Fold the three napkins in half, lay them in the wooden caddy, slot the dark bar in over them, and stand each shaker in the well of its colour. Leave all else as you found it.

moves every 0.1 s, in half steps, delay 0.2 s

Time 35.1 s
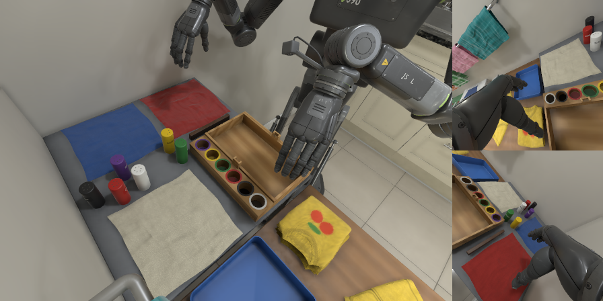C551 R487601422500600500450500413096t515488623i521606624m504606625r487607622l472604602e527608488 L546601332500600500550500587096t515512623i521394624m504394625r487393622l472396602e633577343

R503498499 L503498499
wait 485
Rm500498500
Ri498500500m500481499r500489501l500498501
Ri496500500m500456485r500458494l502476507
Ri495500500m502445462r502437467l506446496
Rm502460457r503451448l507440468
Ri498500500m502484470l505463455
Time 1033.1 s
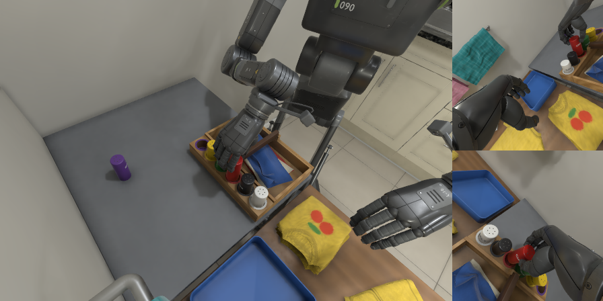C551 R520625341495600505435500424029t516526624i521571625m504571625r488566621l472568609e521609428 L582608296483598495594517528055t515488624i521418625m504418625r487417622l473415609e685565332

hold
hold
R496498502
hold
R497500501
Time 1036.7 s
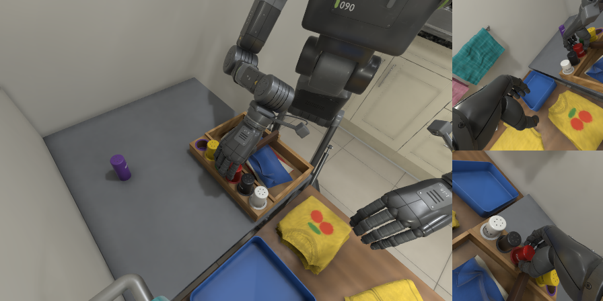C551 R520635341495600505435500424035t516524624i521575626m504574625r488569621l473571609e523611432 L582608296483598495594517528055t515488624i521418625m504418625r487417622l473415609e685565332

Rt500497500
hold
Rt500497500i500501500m500502500r500503500l500503500
R499496502i500502500m500503500
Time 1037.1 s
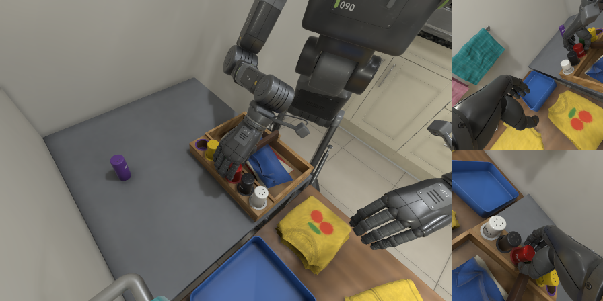C551 R520635341495600505435500424041t515519624i521576626m504575625r488575621l473578609e523611432 L582608296483598495594517528055t515488624i521418625m504418625r487417622l473415609e685565332

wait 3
Rt500499500
hold
hold
R500486504i500501500m500501500r500501500l500501500
R500474504t500499500r500502500
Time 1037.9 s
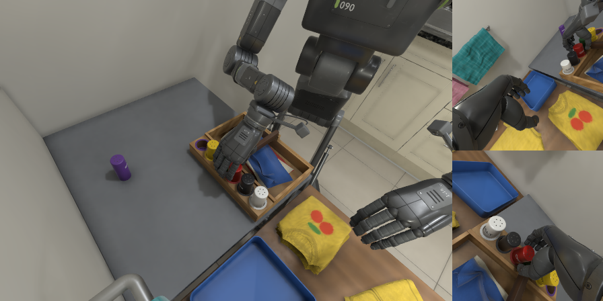C551 R520635341495600505435501424046t515516624i521577626m504578625r487578621l473580609e523611432 L582608296483598495594517528055t515488624i521418625m504418625r487417622l473415609e685565332

R499466502m500501500l500501500
R499464502t500498500i500502500m500502500r500502500l500502500
R493464500
R484466499499500502500t500498500l500502500
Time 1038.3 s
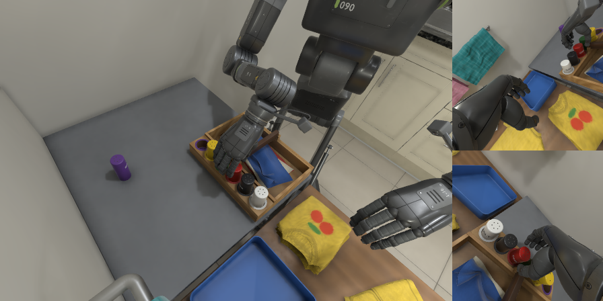C551 R520630341495600505435500424048t515515624i521578626m504579625r487580621l473581609e523610430 L582608296483598495594517528055t515488624i521418625m504418625r487417622l473415609e685565332

R467470496501498503500m500501500r500501500
R451476495i499501500
R441484496502498501500t500499500e465480495
R440492497502498501500i500501500e466482502
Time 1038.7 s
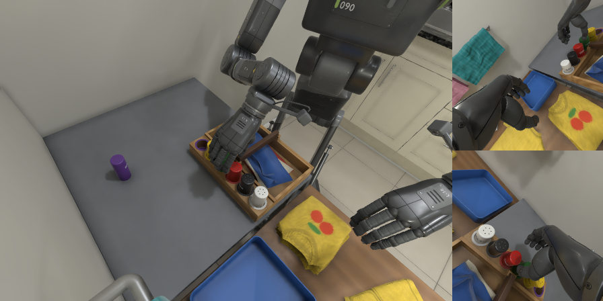C551 R516624340494600505436500424052t515513624i521580626m504581625r487581621l473583609e521608428 L582608296483598495594517528055t515488624i521418625m504418625r487417622l473415609e685565332

R437496498501498503500e466484505
R433498500501498503500m500501500r500501500
R431500504501498503500
R426498505501498503500
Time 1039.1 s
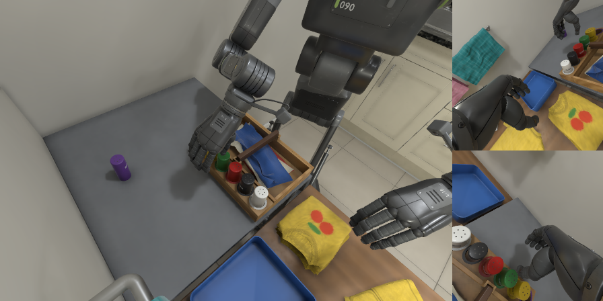C551 R504623339492599506437500423053t515513624i521581626m504581625r487581621l473583609e514605428 L581608296483598495594517528055t515488624i521418625m504418625r487417622l473415609e685564332

R425500506
R423500505502498501500t500499500i500501500l500501500
R422500507
R423498510501498503500
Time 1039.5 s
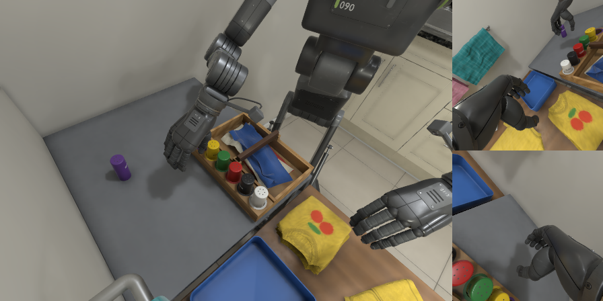C551 R489623340491599507438500422053t515513624i521581626m504582625r487582621l473584609e508602430 L581608296483598495594517528055t515488624i521418625m504418625r487417622l473415609e685565332

R423500510
R424502511501498503500
R427502510
R429500511
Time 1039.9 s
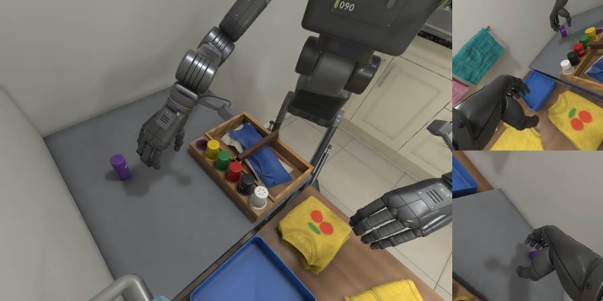C551 R473624341490599508439500421054t515512624i521582626m504582625r487582621l473585609e502598432 L581608296483598495594517528055t515488624i521418625m504418625r487417622l473415609e685565332

R432500509
R435502508
R441502507
R446502506
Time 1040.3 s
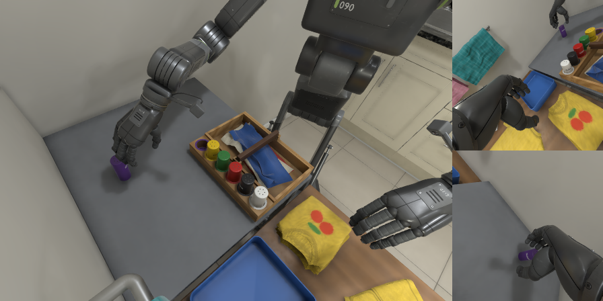C551 R459624343489599509439500421054t515512624i521582626m504582625r487582621l473584609e498595432 L581608296483599495594517528055t515488624i521418625m504418625r487417622l473415609e685565332

R451504506
R458508506
R463512505
R468516506
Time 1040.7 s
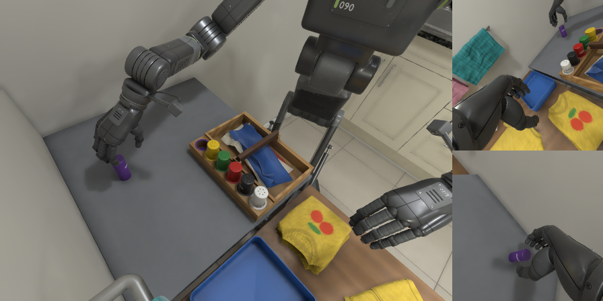C551 R448625344489599508439500421054t515512624i521582626m504582625r487582621l473585609e495592432 L581608296483599495594517528055t515488624i521418625m504418625r487417622l473415609e685565332

R473514504
R479510503
R486504503
hold
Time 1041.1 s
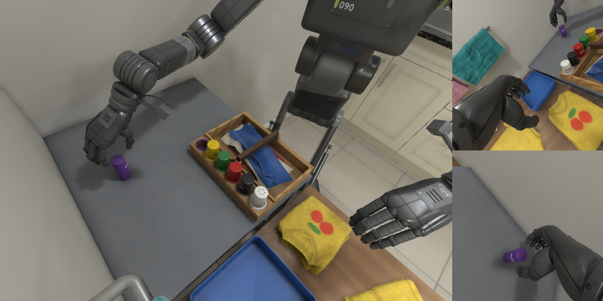C551 R442629344489599508439500421054t515512624i521582626m504582625r487582621l473584609e494590431 L581608296483599495594517528055t515488624i521418625m504418625r487417622l473415609e685565332

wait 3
R502498501
R503498499
hold
hold
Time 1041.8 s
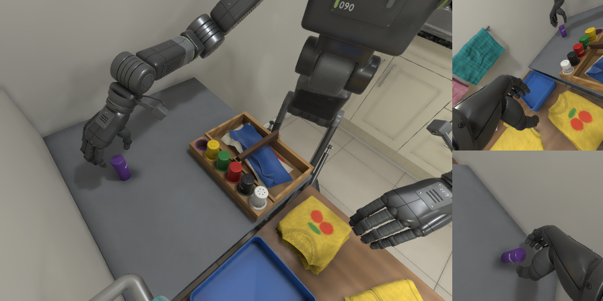C551 R440629344489599508439500421054t515512624i521582626m504582625r487582621l473584609e493590431 L581608296483599495594517528055t515488624i521418625m504418625r487417622l473415609e685565332

hold
R503502502
R503508502t500501500l500499500
R503514502i500499500m500499500
R502516501i500499500m500500501r500499500l500499500
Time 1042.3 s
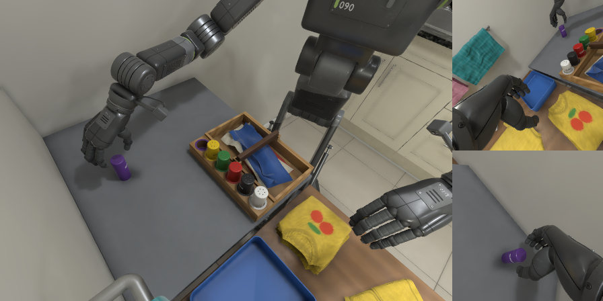C551 R441630344489599508439500421054t515512624i521582626m504582625r487582621l473584609e493590430 L581608296483599495594517528055t515488624i521418625m504418625r487417622l473415609e685565332

R502518501t500505500i500497500m500499500l500499500
R503520502t500501500i500498500m500498500r500498500l500499500
R504520500t500504500i500498500
R503518502t500499500i499500500l500499500
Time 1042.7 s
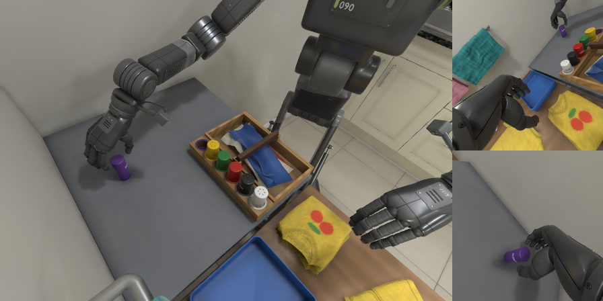C551 R441634344489599508439500421050t515515624i521580626m504581625r487581621l473583609e494591430 L581608296483599495594517528055t515488624i521418625m504418625r487417622l473415609e685565332

R502514501i499500500
R502510501i500501500
Ri501500500
hold
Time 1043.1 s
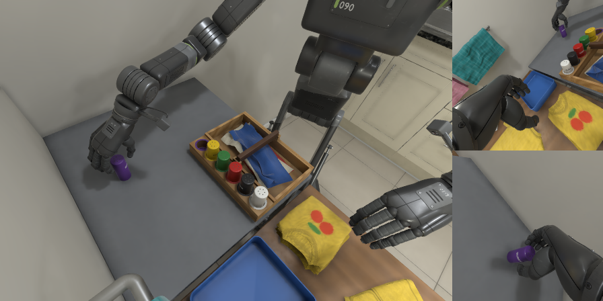C551 R441638344489599508439500421049t515515624i520579626m504579625r487580621l473582609e495592430 L581608296483599495594517528055t515488624i521418625m504418625r487417622l473415609e685565332

hold
Rt500501500i500499500r500497500l500497500
Rt500506500i500497500m500498500
Rt500502500r500498500l500498500
Rt500503500r500499500
Rt500507499i500495499m500497499r500497500l500497500
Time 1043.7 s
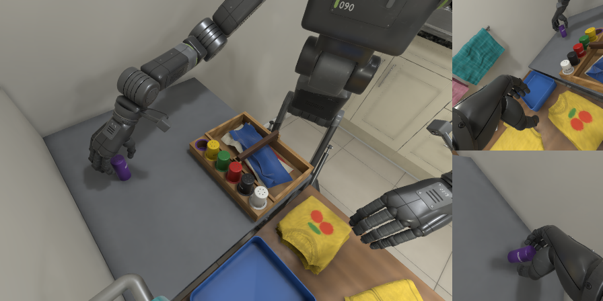C551 R441638344489599508439500421047t515516624i521578626m504579625r487578621l473580609e496592430 L581608296483599495594517528055t515488624i521418625m504418625r487417622l473415609e685565332

Rt500499500i500499500m500499500
Rt500504500i500497500m500498500
Rt500499500i499500500
Rm500500501r500497500l499497500
Rt500504500i500497500m500499500
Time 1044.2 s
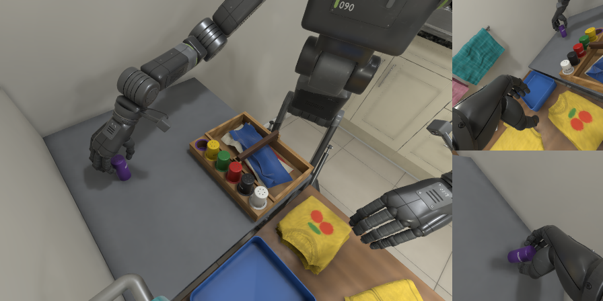C551 R441638344489599508439500421039t515521624i521574625m504576625r487575621l473576609e496592430 L581608296483599495594517528055t515488624i521418625m504418625r487417622l473415609e685565332

Rt500501500i500498500m500498500r500498500l500498500
Rt500502500i500499500
Rt500507499i500496500m500496500
Rt501513498i500494499m500496499
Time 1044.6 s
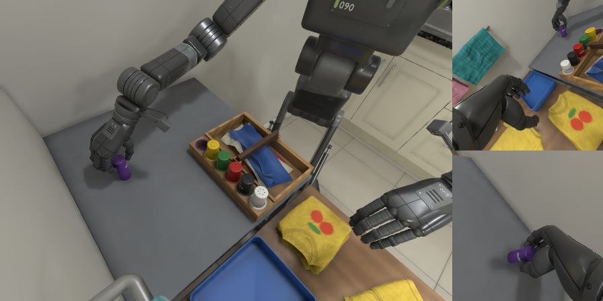C551 R441638344489599508439500421035t515523624i521572625m504574625r487572621l472574609e496592430 L581608296483599495594517528055t515488624i521418625m504418625r487417622l473415609e685565332

Rt500498500i501500500m500498500r500498500l500498500
Rt500499500i500498500r500494500l500494500
Rt500506499i500495499m500498499
Rt501514497i499493499m500497499
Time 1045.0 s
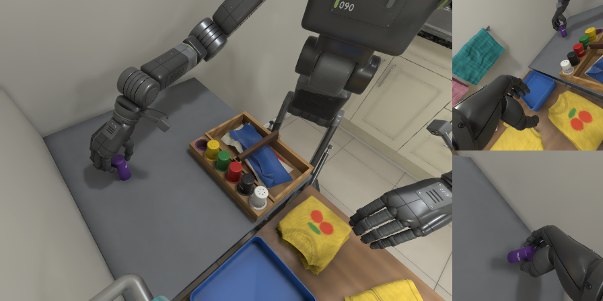C551 R441638344489599508439500421032t515524624i521571625m504572625r487571621l473573609e496592430 L581608296483599495594517528055t515488624i521418625m504418625r487417622l473415609e685565332

Rt501514497
Ri500493498m500496499r500499500l500499500
Ri500491498m500495499
Rr500499500
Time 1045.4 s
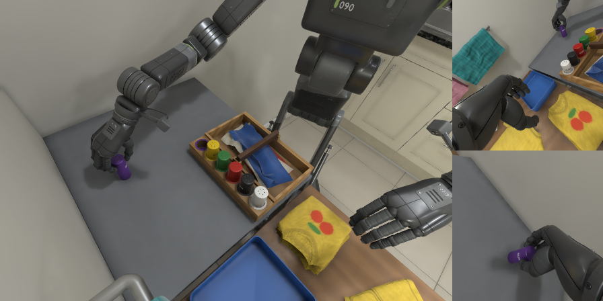C551 R441638344489599508439500421029t515527624i521570625m504572625r488566621l473568609e496592430 L581608296483599495594517528055t515488624i521418625m504418625r487417622l473415609e685565332

hold
hold
R503488502
R505478503t500511498i500493499
R507470504t500510498
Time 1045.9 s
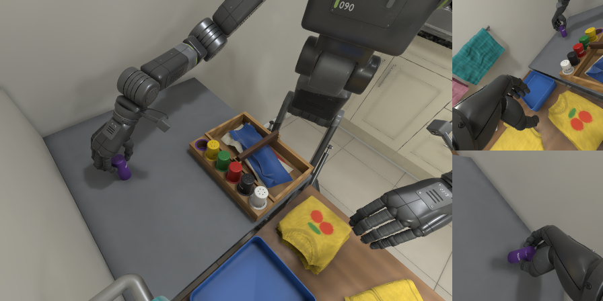C551 R441638344489599508439500421029t515526624i521569625m504571625r488565621l473567609e496592430 L581608296483599495594517528055t515488624i521418625m504418625r487417622l473415609e685565332

R510470506i499494499m500496499
R515472507t501509498i499495499m500497499
R520474510t501507498i500496499
R529474514t501506499i500496499
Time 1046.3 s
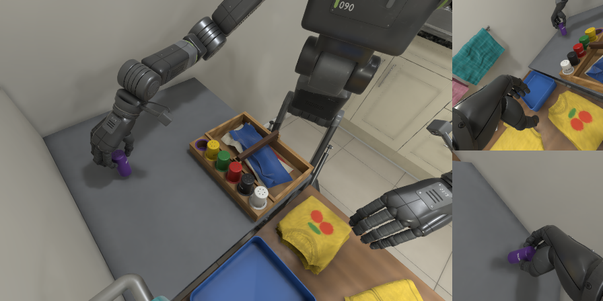C551 R443633345489599508439500421029t515526624i521569626m504571625r488565621l473567609e495592431 L581608296483599495594517528055t515488624i521418625m504418625r487417622l473415609e685565332

R539476518t500505499m501498500
R548478521t500507499
R554478523t500508498e501510532
R559480526i500495499m500496499r500499500l500499500
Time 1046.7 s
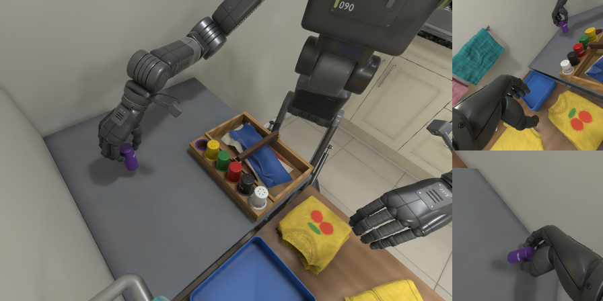C551 R449629347489599508439500421030t515525624i521569625m504571626r488565621l473567609e495593435 L581608296483599495594517528055t515488624i521418625m504418625r487417622l473415609e685565332

R563484528
R563488528
R561490527
R559492526
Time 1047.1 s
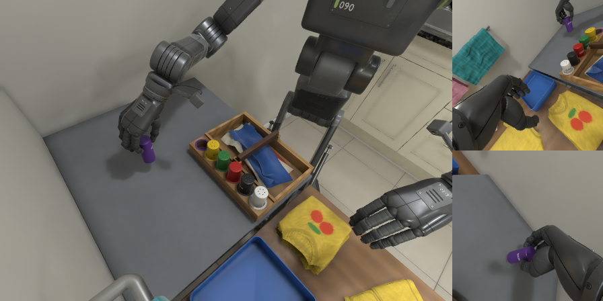C551 R461625352489599508439499421029t515526624i521569625m504571626r488564621l473566609e496596442 L581608296483599495594517528055t515488624i521418625m504418625r487417622l473415609e685565332

R559494526
R559494526
R559494526
R558494525
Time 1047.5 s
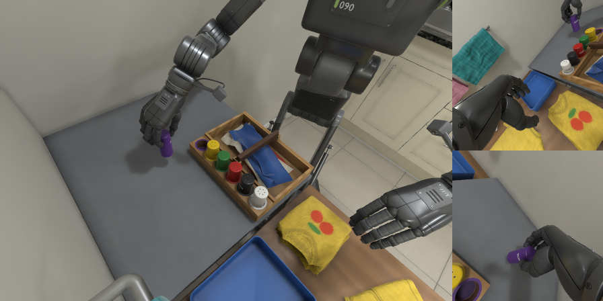C551 R473624357489599508439499421029t515526624i521569625m504571626r488564621l473566609e499599448 L581608296483599495594517528055t515488624i521418625m504418625r487417622l473415609e685565332

R552496526
R550496525
R546498525
R543500522
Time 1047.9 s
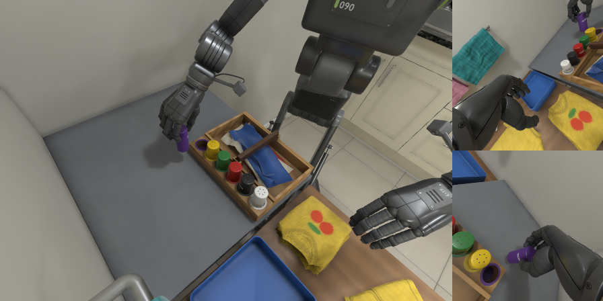C551 R484624362489599508439500421029t515526624i521569625m504571626r488564621l473566609e502602452 L581608296483599495594517528055t515488624i521418625m504418625r487417622l473415609e685565332

R538504522
R533506519
R530508517
R524508515
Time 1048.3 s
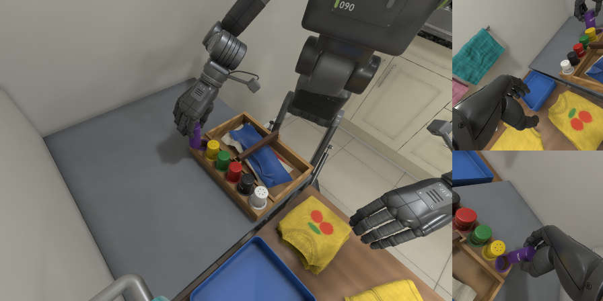C551 R492624367489599508439500421029t515526624i521569625m504571626r488564621l473566609e505604455 L581608296483598495594517528055t515488624i521418625m504418625r487417622l473415609e685565332

R519506512
R511504509
Rt502508499
hold
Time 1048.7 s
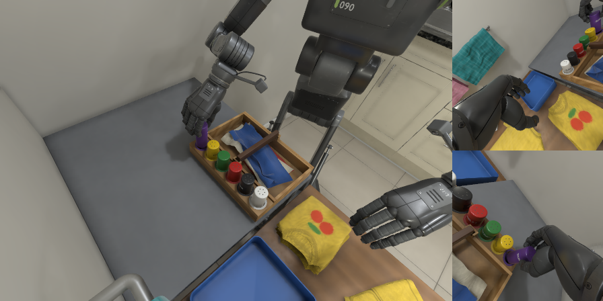C551 R496626369489599508439500421029t515526624i521569625m504571626r488564621l473566609e507605458 L581608296483598495594517528055t515488624i521418625m504418625r487417622l473415609e685565332

hold
Rt500507498m500497499
Rt500506498i499496499
Rt500504499i499497499m500498499
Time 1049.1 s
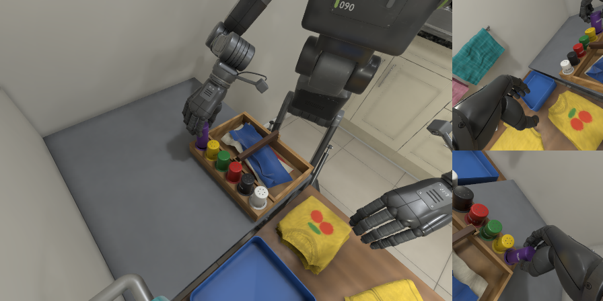C551 R497626369489599508439500421029t516526624i521569625m504571626r488564621l473566609e507606458 L581608296483598495594517528055t515488624i521418625m504418625r487417622l473415609e685565332

R499498502t500506499
Rt500510498i500495499m500497499
Rt500513497i500493499
Rm500496499
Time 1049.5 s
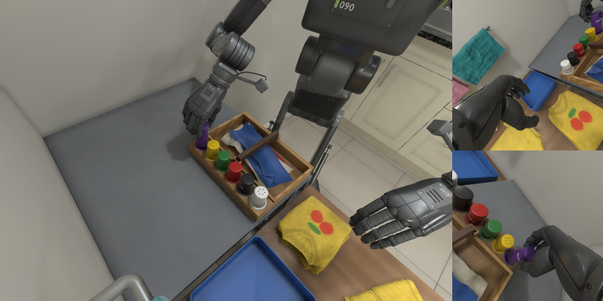C551 R496626369489599508439500421030t516525624i521569625m504571625r488564621l473566609e507606458 L581608296483598495594517528055t515488624i521418625m504418625r487417622l473415609e685565332

hold
R500498500t501510498i500494499
R503498499t501509498
R504500498t500508498i500495499m500497499
Rt500507499
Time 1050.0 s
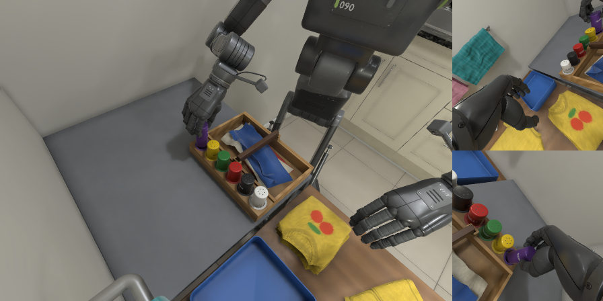C551 R496626369489599508439500421029t515526624i521569626m504571625r488564621l473566609e507606458 L581608296483598495594517528055t515488624i521418625m504418625r487417622l473415609e685565332

R501500498
Rt500507499i499496499
Rt500506499
Rt500505499m501498500
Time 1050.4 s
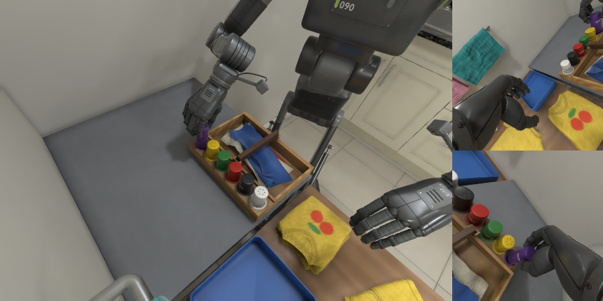C551 R497627369489599508439500421029t515525624i521569626m504571625r488564621l473566609e508606458 L581608296483598495594517528055t515488624i521418625m504418625r487417622l473415609e685565332

Ri500497500
Rt500504499
R503498502i500498499
R503500502t500503499i500498499
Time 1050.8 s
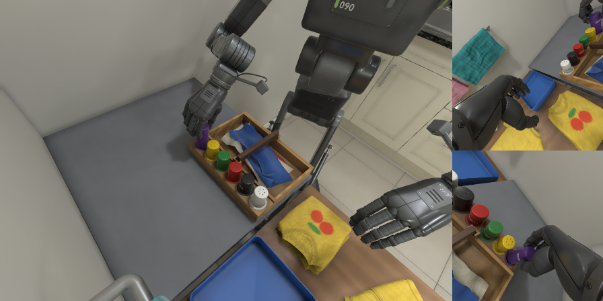C551 R497627369489599508439500421030t515525624i521569626m504571626r488564621l473566609e508606458 L581608296483598495594517528055t515488624i521418625m504418625r487417622l473415609e685565332

hold
R502502501t500505499i500497500
R502504501t501510498i500495499m500497499
R502508501t501511498
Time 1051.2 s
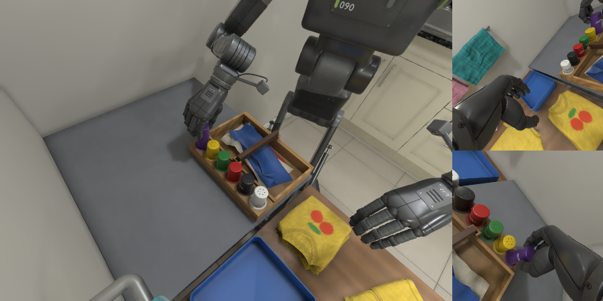C551 R497627369489599508439500421030t515525624i521569625m504571626r488564621l473566609e508606458 L581608296483598495594517528055t515488624i521418625m504418625r487417622l473415609e685565332

R499510502
R499510502t500508498
hold
Rt500506499
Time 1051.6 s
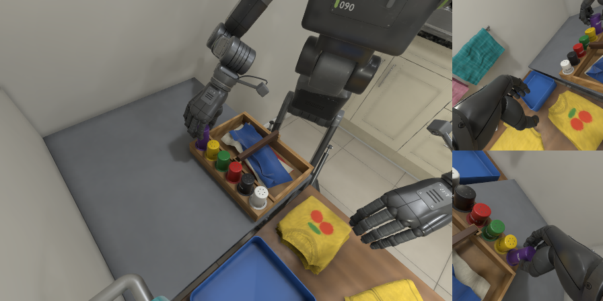C551 R497629369489599508439500421029t515526624i521569625m504571626r488564621l473566609e508606458 L581608296483598495594517528055t515488624i521418625m504418625r487417622l473415609e685565332

Ri499496499
hold
Rt501508498
R502500501
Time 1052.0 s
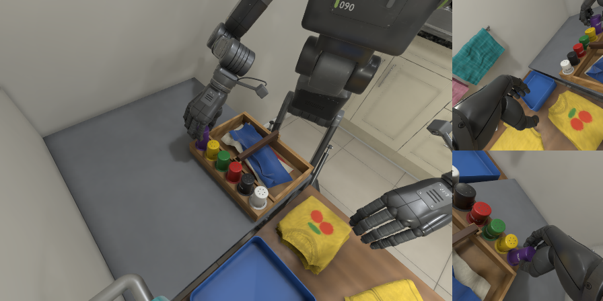C551 R497629369489599508439500421030t515525624i521569625m504571626r488564621l473566609e508606459 L581608296483598495594517528055t515488624i521418625m504418625r487417622l473415609e685565332

R502506501t501507498
R501510503t500507498
R501512503t500509498i500495499
R499512502t501511498i500494499m500496499
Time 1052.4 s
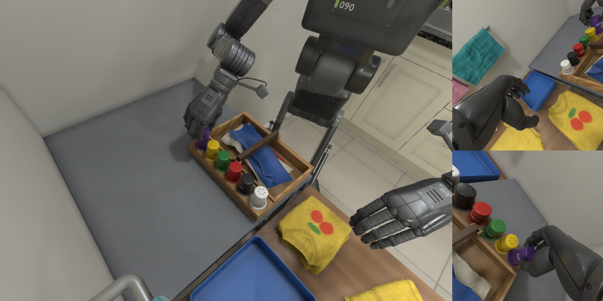C551 R497630368489599508439500421029t515526624i521569625m504571626r488564621l473566609e509607459 L581608296483598495594517528055t515488624i521418625m504418625r487417622l473415609e685565332

R500514500t501512498i500493499
R500512500
R502512501t500510498i500494499
R501508503t500507498i500495499
